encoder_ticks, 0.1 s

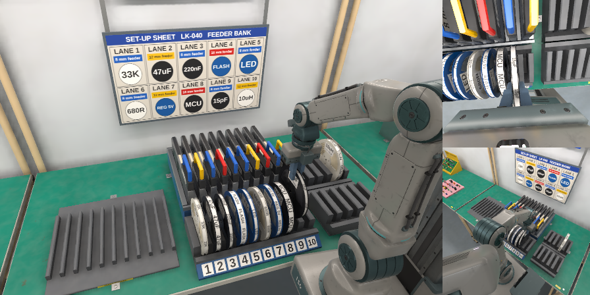R joints 88 -5 8 130 1 55 3, 116 -312 201, 0 0 -100, -99 -11 0, 13. Torso joints 492. Base. Camera 507 362 827, -17 -80 -58, -98 19 3
3052,1996,2139,3524,2057,2670,2085,13,492,0,0,2048

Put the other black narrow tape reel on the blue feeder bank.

3044,2030,2137,3559,2052,2601,2093,0,492,0,0,2048
